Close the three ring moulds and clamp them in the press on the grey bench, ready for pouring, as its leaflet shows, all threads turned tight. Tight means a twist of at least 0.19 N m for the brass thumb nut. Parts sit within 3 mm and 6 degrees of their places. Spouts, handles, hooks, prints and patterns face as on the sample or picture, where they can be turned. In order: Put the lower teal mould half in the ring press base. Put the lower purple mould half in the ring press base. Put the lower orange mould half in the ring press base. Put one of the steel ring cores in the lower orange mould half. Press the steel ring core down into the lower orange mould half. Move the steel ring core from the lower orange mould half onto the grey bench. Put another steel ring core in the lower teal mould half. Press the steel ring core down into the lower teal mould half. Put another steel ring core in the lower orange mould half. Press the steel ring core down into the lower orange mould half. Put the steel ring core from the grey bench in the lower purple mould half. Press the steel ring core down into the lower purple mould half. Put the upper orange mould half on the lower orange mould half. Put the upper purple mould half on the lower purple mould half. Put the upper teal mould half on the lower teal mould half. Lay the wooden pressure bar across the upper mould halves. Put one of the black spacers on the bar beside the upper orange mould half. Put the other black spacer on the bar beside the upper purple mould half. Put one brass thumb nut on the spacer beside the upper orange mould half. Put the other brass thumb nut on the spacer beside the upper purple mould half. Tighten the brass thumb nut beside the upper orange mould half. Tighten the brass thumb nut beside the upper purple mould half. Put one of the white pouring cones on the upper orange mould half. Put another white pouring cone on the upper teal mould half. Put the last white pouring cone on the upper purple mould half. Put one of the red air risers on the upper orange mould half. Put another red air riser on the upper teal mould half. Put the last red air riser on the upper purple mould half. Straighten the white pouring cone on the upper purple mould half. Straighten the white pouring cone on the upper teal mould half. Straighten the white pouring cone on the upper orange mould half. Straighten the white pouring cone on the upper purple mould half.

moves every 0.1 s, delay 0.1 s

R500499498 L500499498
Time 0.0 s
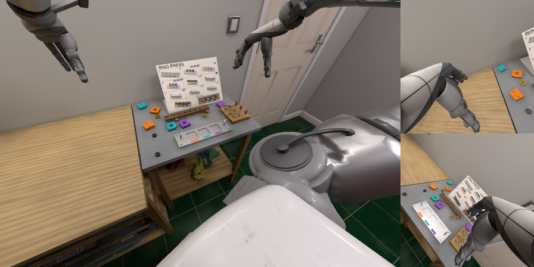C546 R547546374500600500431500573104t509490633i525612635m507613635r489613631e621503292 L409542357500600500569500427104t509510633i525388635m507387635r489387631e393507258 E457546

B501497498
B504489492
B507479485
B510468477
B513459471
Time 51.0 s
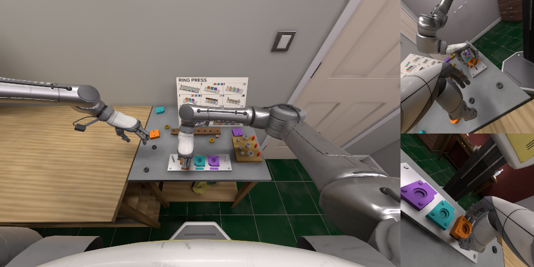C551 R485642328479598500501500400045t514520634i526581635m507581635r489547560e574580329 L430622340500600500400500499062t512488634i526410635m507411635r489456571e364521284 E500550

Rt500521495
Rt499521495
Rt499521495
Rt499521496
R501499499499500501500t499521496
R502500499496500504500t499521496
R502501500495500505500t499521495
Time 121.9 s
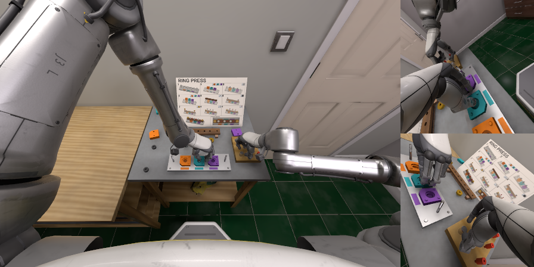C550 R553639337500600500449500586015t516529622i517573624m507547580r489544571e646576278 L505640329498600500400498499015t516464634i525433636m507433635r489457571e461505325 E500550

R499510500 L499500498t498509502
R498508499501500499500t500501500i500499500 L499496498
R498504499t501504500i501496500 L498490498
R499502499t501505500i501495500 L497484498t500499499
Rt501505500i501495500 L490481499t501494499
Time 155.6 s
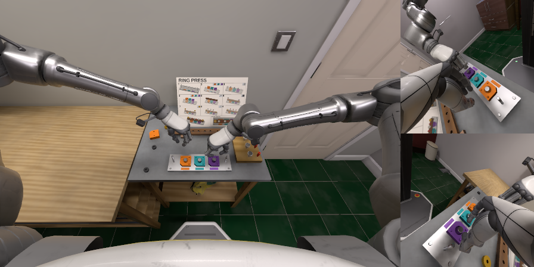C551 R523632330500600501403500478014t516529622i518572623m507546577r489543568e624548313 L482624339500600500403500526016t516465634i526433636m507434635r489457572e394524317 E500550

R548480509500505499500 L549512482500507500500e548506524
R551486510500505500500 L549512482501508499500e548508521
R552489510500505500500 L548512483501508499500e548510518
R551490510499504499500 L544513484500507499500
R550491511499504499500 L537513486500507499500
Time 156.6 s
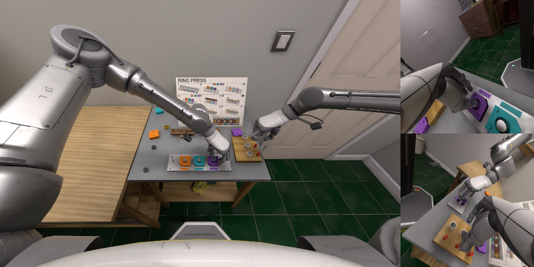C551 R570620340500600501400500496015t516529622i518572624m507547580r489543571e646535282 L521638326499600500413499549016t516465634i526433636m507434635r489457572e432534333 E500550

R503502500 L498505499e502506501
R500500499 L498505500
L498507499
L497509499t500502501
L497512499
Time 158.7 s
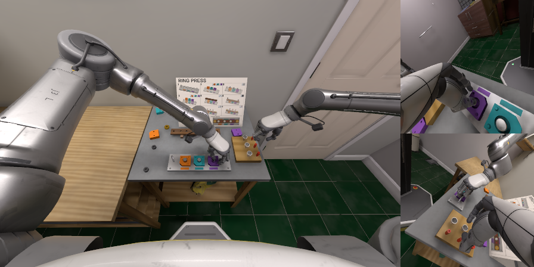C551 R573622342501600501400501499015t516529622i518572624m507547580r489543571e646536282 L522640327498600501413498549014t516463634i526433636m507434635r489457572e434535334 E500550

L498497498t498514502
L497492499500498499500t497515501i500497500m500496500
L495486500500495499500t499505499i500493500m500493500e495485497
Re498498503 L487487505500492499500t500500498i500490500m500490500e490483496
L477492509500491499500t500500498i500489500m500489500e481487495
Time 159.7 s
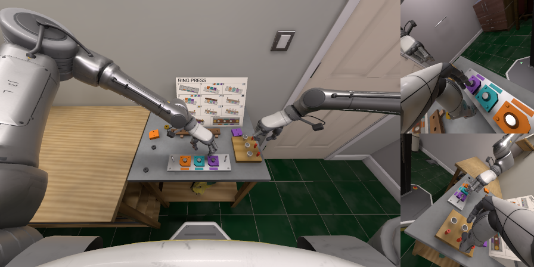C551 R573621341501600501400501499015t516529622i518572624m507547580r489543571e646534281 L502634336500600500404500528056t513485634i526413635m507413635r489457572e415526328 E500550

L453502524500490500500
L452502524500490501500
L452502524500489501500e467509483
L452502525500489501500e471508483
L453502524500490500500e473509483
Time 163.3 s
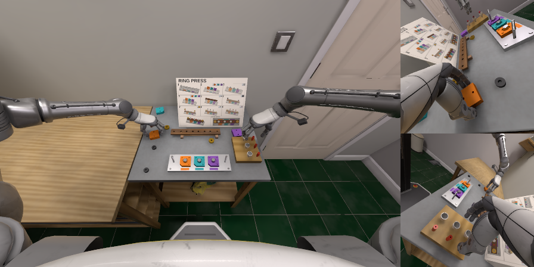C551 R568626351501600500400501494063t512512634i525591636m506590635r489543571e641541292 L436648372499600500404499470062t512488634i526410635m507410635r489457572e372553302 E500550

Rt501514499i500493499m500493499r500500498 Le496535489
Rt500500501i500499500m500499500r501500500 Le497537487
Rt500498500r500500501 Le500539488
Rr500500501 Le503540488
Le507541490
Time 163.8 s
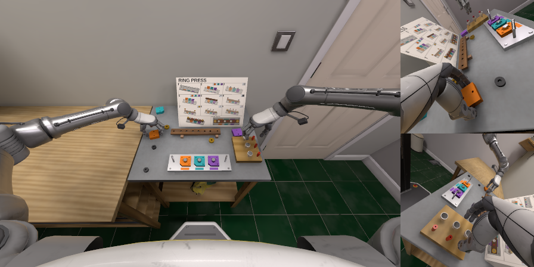C551 R568626351501600501400501494059t513514634i525589635m507589635r489543571e641540292 L435647372499600500404499470062t512488634i526410635m507410635r489457572e369571295 E500550

R500500499t500499500 Le510542490
Le514542491
Le518542492
Lt500499500i500501500m500501500e522542493
R493506512500499500500 Lt501496500i500504500m500504500e518530497
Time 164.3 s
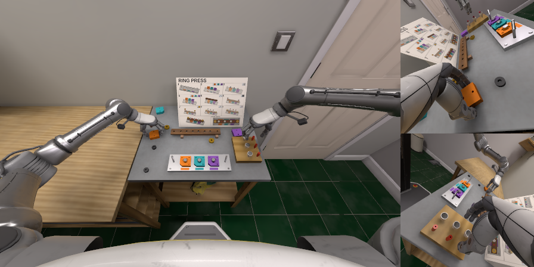C551 R568627351501600501400501494061t512512634i525589635m507590635r489543571e641540292 L435648372500600500405500470062t512488634i526410635m507410635r489457572e374594288 E500550

R485514530500497500500 L501501499t501495500i500505500m500505500
R480520540500496500500 L500501501500500500500i500505500m500505500
R479521540500496500500 Lt501496500i500505500m500505500
R482520533500497500500e469521532 Lt501496500i500505500m500505500
R486517526501497500500 Lt500501500i500501500m500505500
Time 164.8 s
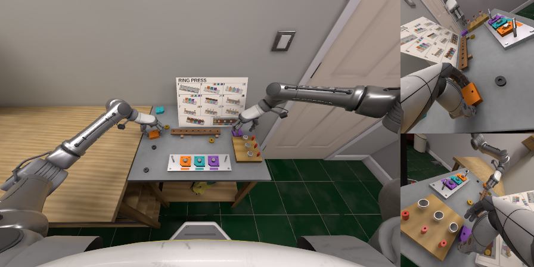C551 R560635368500600499401500488061t512512634i525589635m507590635r489543571e630549306 L436648372500600500405500470051t513483634i526416635m507416635r489457572e378601286 E500550

R491514517501497500500 Lt501490499i499504500m500504499r500500499
R495513507501497500500 Lt502474494i499511498m499510497r500500497
R498509502 L501494498t504460488i498518496m499516494
R500503500 L501486498t504461488i498519496m499518494r500500497
L500475499500496500500t504461487i498522494m499521493r500500497
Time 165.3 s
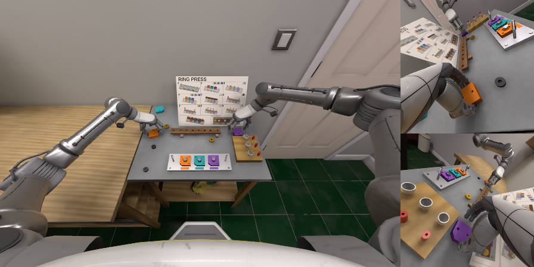C551 R556641375500600500401500484061t512512634i525589635m507590635r489543571e621555314 L436645372500600500405500470044t514479634i525418635m507419635r489456569e378600286 E500550

L501466499500491500500t503463488i498522495r500500497
L504458496500487500500t503463488r500500497
L509454491500484500500t503462487r500499497
L516458485500483500500t503461487m500519494r500499497
L523466479500483500500t503461487r500499497
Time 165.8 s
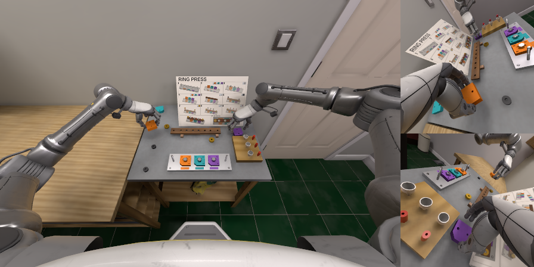C551 R556641375500600500401500484061t512512634i525589635m507590635r489543571e621555314 L438625369499600500413499450043t514479634i525420635m506420635r489456564e373595286 E500550

L530476472500483500500t503461487r500499497
L536486467500483500500t503461487e510514497
L539493464500483499500t503461487r500499498e518521499
L540498463500483499500t503461487r500499499
L541501462499483500500t502461487
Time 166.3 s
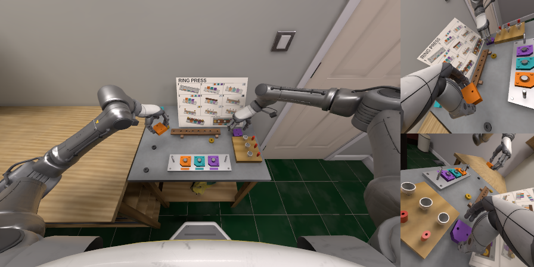C551 R556643375500600500401500484061t512512634i525589635m507590635r489543571e621556314 L456617353500600500434500425043t514479634i525420635m507420635r489454561e376600284 E500550

L541501463499483500500t502461487
L538504465500483500500t502461487
L535509468500484500500t502461487i499520495e555543502
L530515471500485500500t502461487e569556487
L525524475499484501500t502461487e557546479
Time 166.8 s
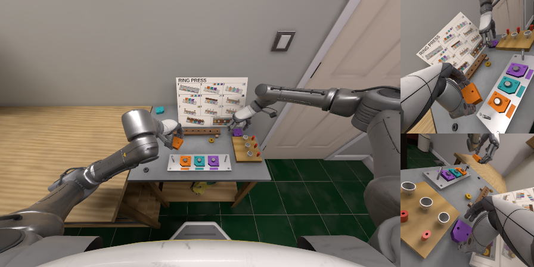C551 R556642375500600500401500484061t512512634i525589635m507590635r489543571e621556314 L477620335500600500460501408043t514479634i526420635m507420635r489454560e395617287 E500550

L519531481499483501500t502461487
L511534489500483501500t502461487
L505531494500483501500t502461487
L502523497500483500500t502461487
L500514498500487500500t502462487
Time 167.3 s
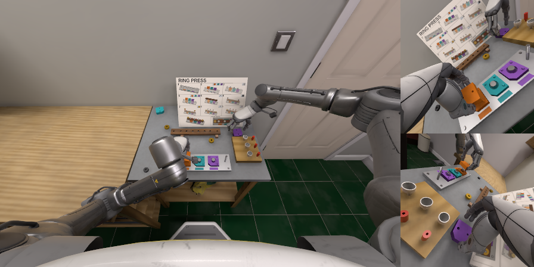C551 R556643375500600500401500484061t512512634i525589635m507590635r489543571e621556314 L484636328500600500492500400043t514479634i526420635m507420635r489454560e415634275 E500550

L499499499500500500500t502462487
Lt502461487
Lt502462487
Lt502462487
Lt502462487
Lt502462487
L500499499t502462487e488490512
Lt501462487e472475528
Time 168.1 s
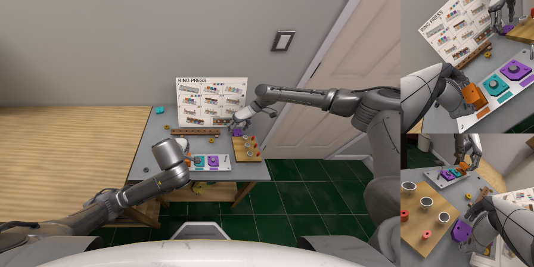C551 R556643375500600500401500484061t512512634i525589635m507590635r489543571e621556314 L484637328499600500494500400043t514479634i526420635m507420635r489454560e416636274 E500550

Lt501462487e465464537
Lt501462487e467459539
Lt501462487e471455538
Lt501462487e476452537
Lt501462487e480449537
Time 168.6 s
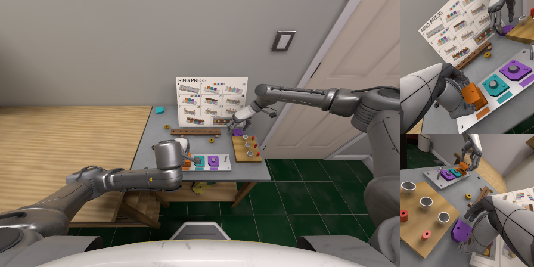C551 R556643375500600500401500484061t512512634i525589635m507590635r489543571e621556314 L484637328499600500494500400043t514479634i526420635m507420635r489454560e401618292 E500550

Lt501462487e485448535
Lt501462487e490446533
Lt501462487e494444532
Lt501462487e499444530
Lt501462487e502454523
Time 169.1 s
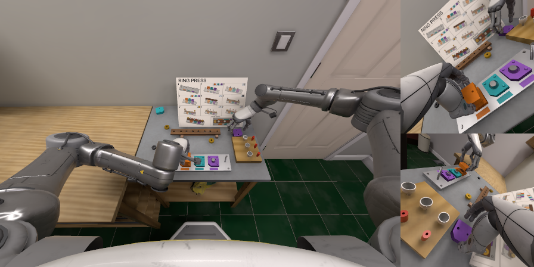C551 R556643375500600500401500484061t512512634i525589635m507590635r489543571e621556314 L484637328499600500494500400043t514479634i526420635m507420635r489454560e395590310 E500550

Lt501462487
Lt501462487
Lt501462487
Lt501462487
Lt501462487
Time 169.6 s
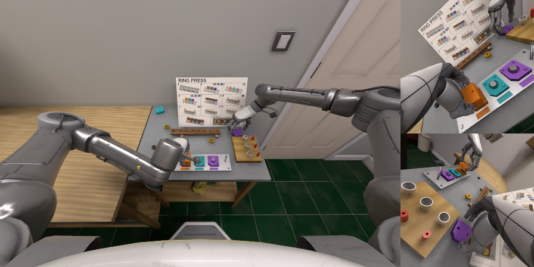C551 R556643375500600500401500484061t512512634i525589635m507590635r489543571e621556314 L484636328499600500494500400043t514479634i526420635m507420635r489454560e395578316 E500550

L499501499500499500500t501462487
L499505499501497499500t501462487
L500507499501496499500t501462487e503506499
L500507499501496499500t501462487e504505500
L500505499501497500500t501462487
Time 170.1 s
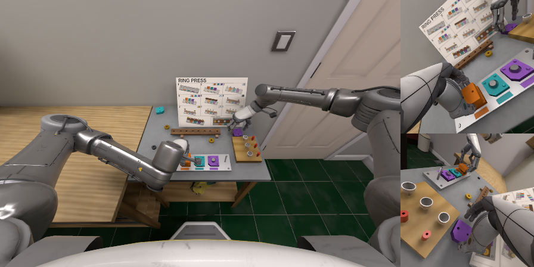C551 R556643375500600500401500484061t512512634i525589635m507590635r489543571e621556314 L484639328500600500499500400043t514479634i526420635m507420635r489454560e396581315 E500550

L500504499t501462487
L500503499t501462487
L500503499t501462487
L499504499t501462487
L499506499t501462487
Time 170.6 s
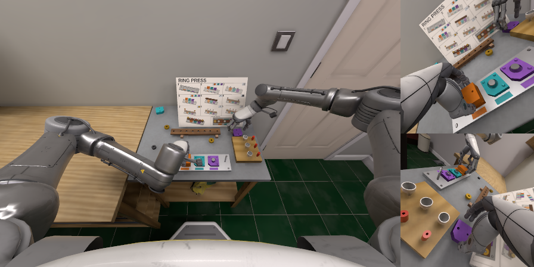C551 R556643375500600500401500484061t512512634i525589635m507590635r489543571e621556314 L484641328500600501500501400043t514479634i526420635m507420635r489454560e397582315 E500550

L499506499t501462487
Lt501462487
L499504499t501461487
Lt501461487
Lt501464489i497518496m499517494
R499503499 L499502498t500483497i499509499m500508498
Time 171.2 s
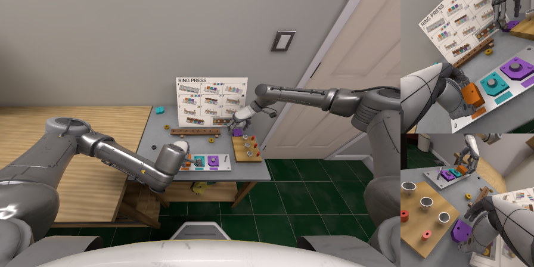C551 R556643375500600500401500484061t512512634i525589635m507590635r489543571e621556314 L484642328500600501500501400045t514480634i526419635m507419635r489454560e397583315 E500550

R499509500 L499499498t500499500i500501500m500501500
R499511500 L499499499t500501500i501500500m500501500
R499508499t500501500i500499500m500499500 L499499499m499500500
R499504499t501504500i500496500m500496500 Lt500499500i500499500
R499502499t501505500i500495500m500495500 Lt500500499i500499500m500499500
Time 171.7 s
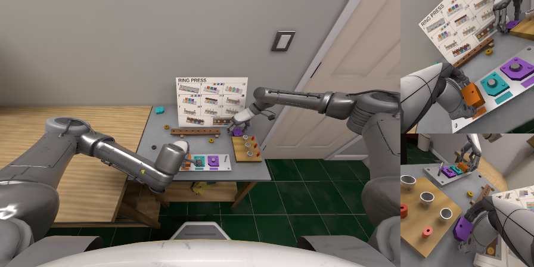C551 R556647375500600500401500484061t512512634i525589635m507589635r489543571e620559314 L484641328500600501500501400050t513484634i527418636m507417636r489454560e397583315 E500550

Rt501505500i500495500m500495500 Lt499504500i499495500m500495500r500501502
Rt501504500i500495500m500495500 L499498499t499506500i499491500m500491500r500501505
Rt501504500i500495500m500495500 L499492499t499505500i499493499m500493499r500501506
Rt500499500i501500500m500495500 L500484500500501500500t500499500i500499500m500499500r500501506
Rt501510499i500496499m500496499r500500499 L498482504500506501500t500500501i500501500m500501500r500501505
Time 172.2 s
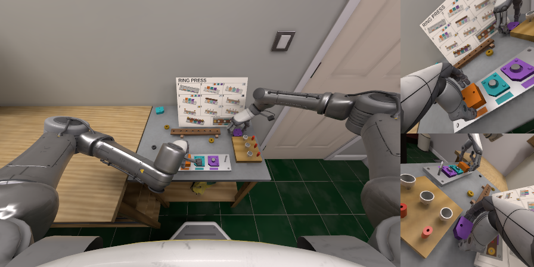C551 R556648375500600500401500484050t513517634i526583636m507583635r489543571e620560315 L484639328500600501500501400064t512489634i526409635m507409635r489455566e397582315 E500550

R500499499500501500500t502526495i499489498m499490497r500500497 L494484512500512503500t500499500r500501505e487471502
R500494499500503500500t504540488i498482496m499484494 L488490523500515504500t500501500r500501503e480465498
R499486498500507500500t504539488i498481496m499483494r500500497 L482494533501515504500e476465493
R498477497500512500500t504538488i498478496m500480494r500500497 L477497541501515504500
R497471495500516500500t503537488i498478495r500500497 L475499546501516504500
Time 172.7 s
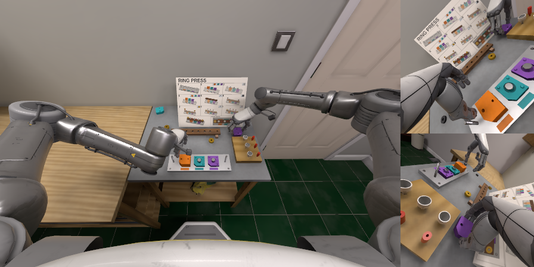C551 R556644375500600500400500492043t514522633i526582635m507581635r489543568e621558313 L478634340494600502477500403062t512488634i526411635m507411635r489457571e389568315 E500550

R494470492500518500500t503537488r500500497e512471492 L474500549502516503500
R491471489500518500500t503538488r500501497e508467493 L473500550502515503500
R488476485500518500500t503538488r500501497e507469492 L473501550503515504500
R486480482500519500500t503538487r500501497 L473501550503516503500
R484485479500519500500t503538487i497481495 L474501549503516503500
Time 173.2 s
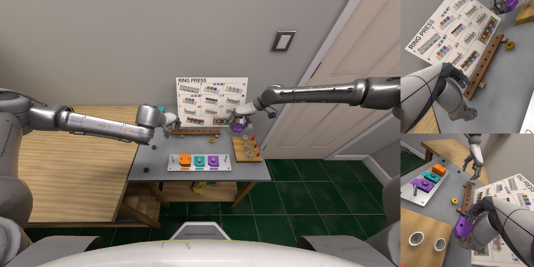C551 R552630370501600500403501525043t514521634i526580635m508580635r489544563e628541308 L464635367487599507449500414062t512488634i526411635m507411635r489457571e380555310 E500550

R481489476500518501500t503538487r500501498 L473502549503515503500e506485506
R480493474500518501500t503538487 L473502550503515503500e510483510
R480497473500519501500t503538487i498480495r500502499 L474501549504516503500e516482513
R480499474500519501500t503538487 L475501548504516503500
R481499476500519501500t503538487 L476502547504515503500
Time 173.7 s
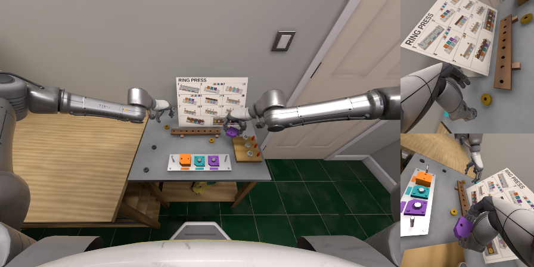C551 R541625357501600500418501557043t514521634i526580635m508580635r489546560e633539303 L450636394485598516426500433062t512488634i526411635m507411635r489457571e383544313 E500550

R483498480500517500500t503538487 L478501541504513502500
R487499484500513500500t503538487 L482500533504510501500
R489500485501511501500t503538487 L484496530504508502500e556482525
R489500484500511501500t503538487 L486497528504509502500e532509516
R484500481500514500500t503538487 L486504526503512502500e512534509
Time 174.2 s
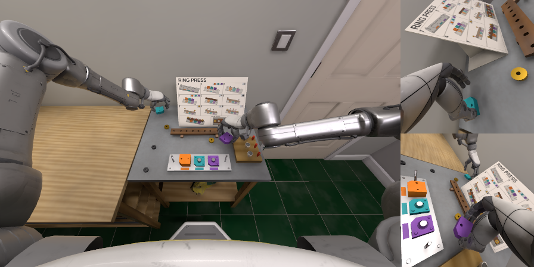C551 R533625347500600500436500577043t514521634i526580635m508580635r489547560e633553303 L439636416486596526413501450062t512488634i526411635m507411635r489457571e407530326 E500550

R480501477500517499500t503538487 L483510523503514502500e507546507
R479503476500518499500t502538487 L487513515503512502500e505544505
R480504476500518500500t502538487 L494512506502509501500e502538502
R482508475500518500500t502538487 L498507500502505500500
R483511477500518500500t502538487 L499501499501501500500
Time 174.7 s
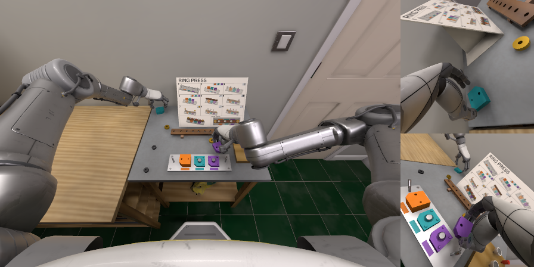C551 R524627335499600500464500593043t514521634i526580635m508580635r489547560e624566310 L434641425490594532405500470062t512488634i526411635m507411635r489457571e411547328 E500550

R485517480500519499500t502538487e465532516 L499499498
R489522485500518499500t502538487e467532510
R494521492500515499500t502538487 L500499498
R498516497500512499500t502538487
R500508498t502538487
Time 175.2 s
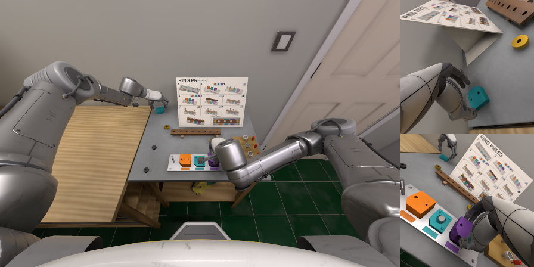C551 R518637328500600500495500600043t514521634i526580635m508580635r489547560e608583316 L434642425490594533405500470062t512488634i526411635m507411635r489457571e411549328 E500550

R501501499500502500500t502538487
R500499499t502538487
Rt502538487
Rt502538487
Rt502538487
R501499498t502538487
Rt502538487
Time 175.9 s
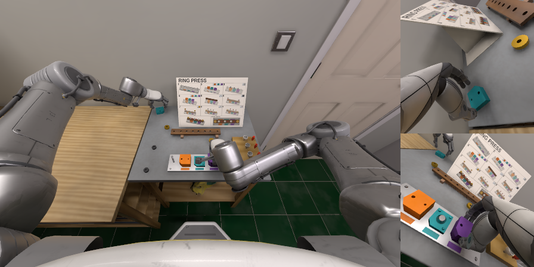C551 R518638328500600500499500600043t514521634i526580635m508580635r489547560e606586316 L434642425490594533405500470062t512488634i526411635m507411635r489457571e411549328 E500550

R501500498t502538487
R501500499t502538487
Rt501538487i498481495
Rt501538487
R501501499t501538487
R501503500t501538487
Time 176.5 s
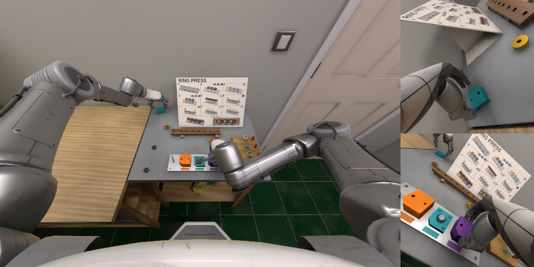C551 R518638328500600500499500600043t514521634i526580635m508580635r489547560e606586315 L434642425490594533405500470062t512488634i526411635m507411635r489457571e411549328 E500550

R501504501t501538488
R501503500t501538488
R501503499t501538487
R501503499t501538487
R501504499t501538488
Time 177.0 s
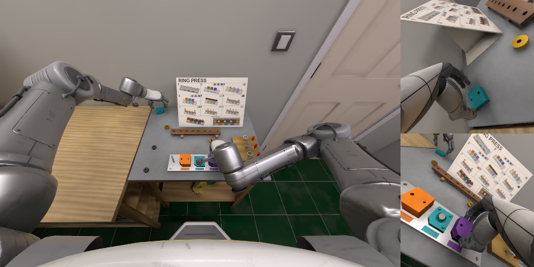C551 R519640328500600500499500600043t514521634i526580635m508580635r489547560e607587315 L434642425490594533405500470062t512488634i526411635m507411635r489457571e411549328 E500550

R500507499t501538488m498481494
R500508499t501538488
Rt501538487m499482494
Rt501538487i499481496
Rt501538488
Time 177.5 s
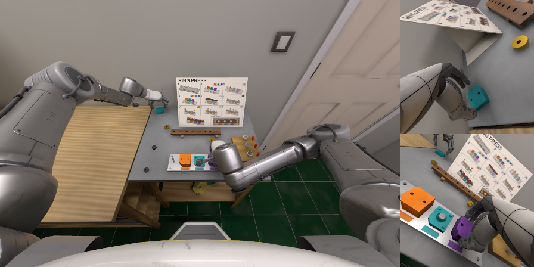C551 R519641329499600501499499600044t514521634i526580635m506580635r489547560e607588315 L434642425490594533405500469062t512488634i526411635m507411635r489457571e411549329 E500550

Rt501537488i499482496m499482494
R501502498t500519497i499491499m499491498 L500503498
R501500498t500501500i499500500m500499500 L500510498500501500500e502519500
R501499498t500499500m500499500 L500513497e500522499
Ri499500500m500500499 L500510497500501500500t500499500m500501500e501519499
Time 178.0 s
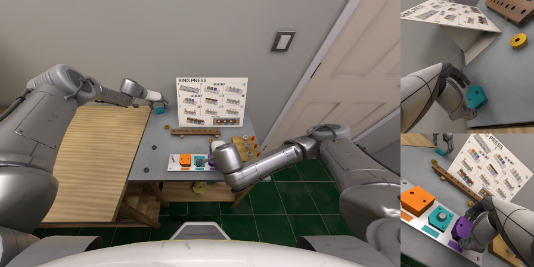C551 R519641329500600500499500600047t513518634i527582635m507582635r489547560e607588314 L434644425490594532405500470062t512488634i526411635m507411635r489457571e411552329 E500550

Ri500500499 L500506497t501496500i500504500m500504500e501517499
Rt500501500i500501500m500501500 Lt501495500i500505500m500505500
R500499499t499496499i500505499m500504500r500499501 L501500498t501495500i500505500m500505500
R500498499t499493499i499509500m500508500r500498505 Lt501496500i500505500m500505500
R500493499t499494500m500508500r500499506e499493504 Lt501496500i500505500m500505500
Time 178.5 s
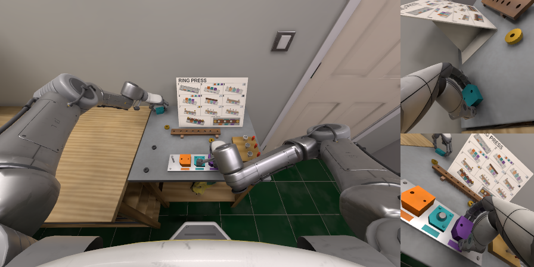C551 R519641328500600500499500600052t513516634i526584635m507584635r489546561e607588314 L434648425490594532404500471053t513484634i526415635m507415636r489457571e410557328 E500550

R500485499t500498501i500503501m500503501r500499506 L500499498t500501500i500505500m500501500
R502479503500495499500t500501501i500498501m500499501r500499506 Lt500492499m500504498
R505477508500488499500i500497500m500498500 Lt502476495i499510498m499510496r500499497
R509480513500483500500r500499503 L500494498501503500500t504461489i498516496m499517494r500500497
R512484518500481501500t500501500 L500487498501507500500t504461488i498519495m499518494r500500497e501506500
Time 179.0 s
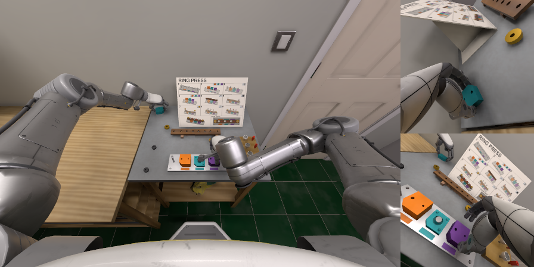C551 R520633330501600500491500600061t512512634i526590636m507589636r489544570e610580316 L434648425490594532404500471048t513482634i526418636m507418635r489456570e410557328 E500550

R513489522500481501500r500500501 L502477495500512500500t504461488i498520495m499520494r500500497e500503499
R514492524500481500500 L505470490500516500500t503463488i498521495r500500497e497497499
R515495524500481500500 L510469481500517500500t503463488r500500497e489490498
R515496524500481501500 L516473472499518500500t503462488i498519496r500499497e485486494
R516496524500481501500 L522480464499518500500t503462488r500499497e484483494
